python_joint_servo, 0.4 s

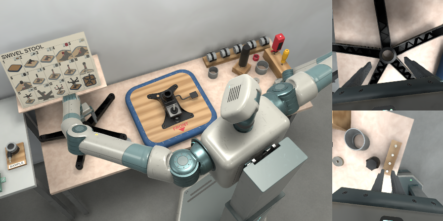R joints 55 96 -114 128 -133 45 -28, 217 -511 56, 0 0 -100, -98 19 0, 24. L joints 83 38 -118 59 103 -60 19, 712 418 92, 0 0 -100, 1 -100 0, 122. Torso joints 756. Base. Camera -286 512 1784, 42 -26 -87, -58 -82 -4
right.servo_j([0.959, 1.667, -1.984, 2.242, -2.328, 0.789, -0.497])
right.gripper.move(0.024)
left.servo_j([1.452, 0.668, -2.057, 1.029, 1.795, -1.045, 0.333])
left.gripper.move(0.122)
torso.move(0.756)
base.move(0.000, 0.000, 0.000)

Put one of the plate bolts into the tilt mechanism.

right.servo_j([0.957, 1.656, -1.987, 2.240, -2.338, 0.789, -0.482])
base.move(0.000, 0.000, 0.001)
